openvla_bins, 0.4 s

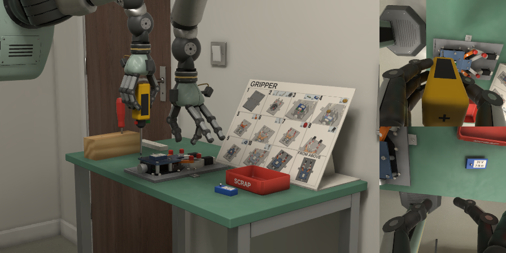R -10 29 1458, 0 99 16, 75 11 -65, 35, tips 0 -27 145, 23 102 129, 0 26 147, -23 102 129. L -145 -69 1634, -1 98 18, 79 -10 60, 36, tips 0 28 145, 23 -24 146, 0 -26 146, -23 -22 146. Base. Camera 414, 0 -99 -17

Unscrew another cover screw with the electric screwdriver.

128 128 128 128 128 128 70 128 128 128 128 128 128 128 128 128 128 128 128 128 136 129 128 128 128 42 128 128 128 128 128 128 128 128 128 128 128 128 128 128 128
